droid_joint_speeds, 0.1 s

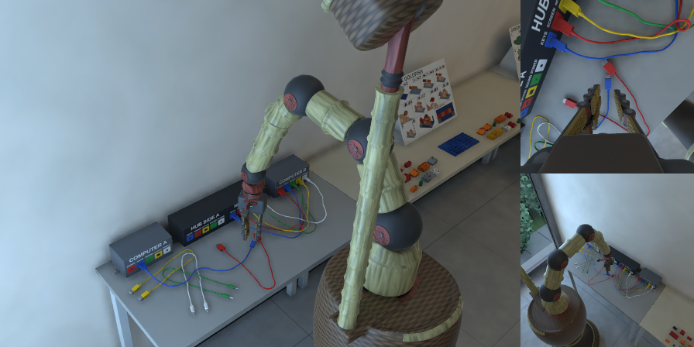R joints -7 32 41 85 0 22 57, 576 67 66, 1 0 -100, -76 -64 -1, 27. Torso joints 344. Base. Camera -592 879 1423, 65 -46 -61, -57 -82 3

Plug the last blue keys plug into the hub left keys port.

[0.01, 0.16, 0.03, -0.10, -0.02, -0.08, 0.10, 0.79, 0.000, 0.000, 0.000, 0.00]
